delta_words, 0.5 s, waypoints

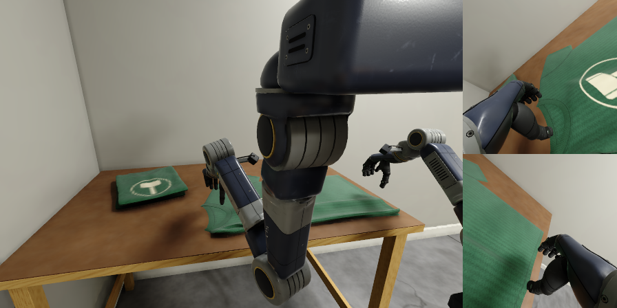R 544 356 783, -2 99 14, -16 -14 98, 68, tips 15 5 124, 21 88 125, 4 88 125, -13 89 122, -27 87 110. L -44 355 685, -2 99 15, 16 15 -98, 68, tips 15 -5 125, 21 -88 125, 4 -88 125, -13 -89 122, -27 -87 110. Base. Camera 1275, -1 30 95, 100 2 0

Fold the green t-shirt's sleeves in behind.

R left 23 down 48 away 146 tipnear 6 tipright 1 open 1t500500500i500500500m500500500r500500500l499504499 L left 24 down 48 away 146 tipnear 6 tipright 1 open 1i500500500m500500500r500500500l499497499 B500500500
